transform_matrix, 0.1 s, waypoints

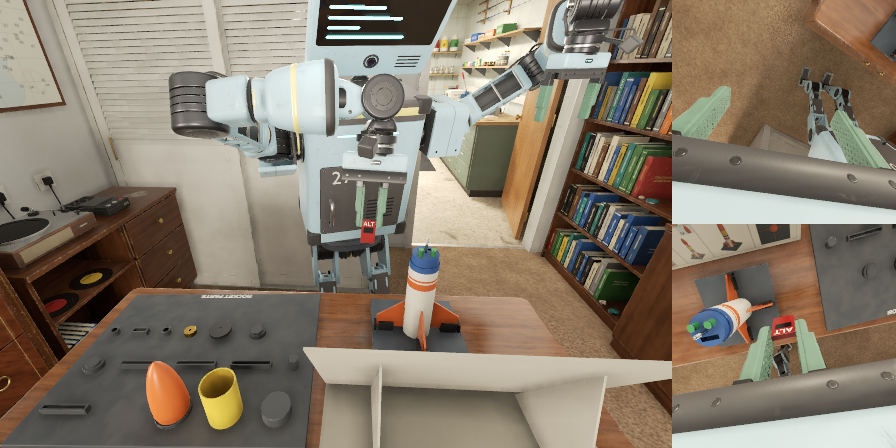R 428 -102 272, 16 -12 -98, -28 -96 7, 25. L 317 392 420, 0 0 -100, 0 -100 0, 110. Base. Camera 910 -275 521, -87 20 -45, 23 97 -2
right matrix: 0.947 -0.279 0.163 0.428 -0.261 -0.958 -0.119 -0.102 0.189 0.070 -0.980 0.272; gripper: 0.025
left matrix: 1.000 -0.001 -0.001 0.317 -0.001 -1.000 0.001 0.392 -0.001 -0.001 -1.000 0.420; gripper: 0.110
base: 0.000 0.000 0.000

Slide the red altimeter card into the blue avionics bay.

right matrix: 0.948 -0.278 0.153 0.435 -0.265 -0.959 -0.098 -0.069 0.174 0.053 -0.983 0.282; gripper: 0.017
left matrix: 1.000 0.000 0.000 0.316 0.000 -1.000 0.000 0.391 0.000 0.000 -1.000 0.421
